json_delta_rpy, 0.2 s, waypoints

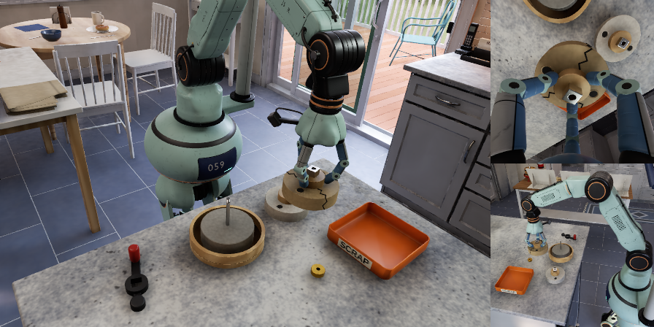R 540 -61 190, -1 -1 -100, -24 97 0, 44, tips 0 -30 146, 25 15 146, -26 15 146. Base. Camera 960 -570 617, -66 52 -53, 60 80 5

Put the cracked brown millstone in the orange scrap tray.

{"arm": {"position": {"x": 27.7, "y": 40.8, "z": 1.7}, "rotation": {"roll": 0.5, "pitch": -0.2, "yaw": 5.0}, "grip": 0.21, "thumb": {"thumb_x": 0.0, "thumb_y": 19.9, "thumb_z": -8.2}, "index": {"index_x": -25.1, "index_y": -14.7, "index_z": -13.4}, "middle": {"middle_x": 25.3, "middle_y": -14.5, "middle_z": -13.4}}}
